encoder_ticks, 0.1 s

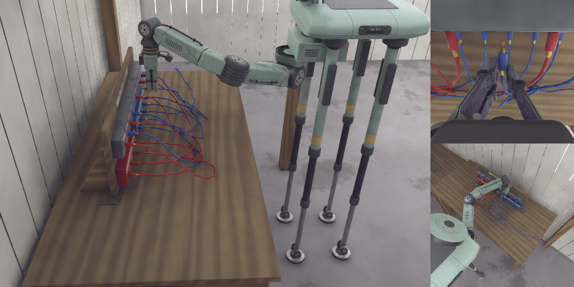R joints -46 108 77 74 -103 -105 -32, 805 69 179, 4 0 -100, 0 -100 0, 12. Torso joints 577. Base. Camera 640 1630 938, -5 -83 -56, -100 5 1
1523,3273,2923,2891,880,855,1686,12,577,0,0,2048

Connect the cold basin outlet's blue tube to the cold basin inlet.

1527,3275,2924,2887,885,857,1681,0,577,0,0,2048
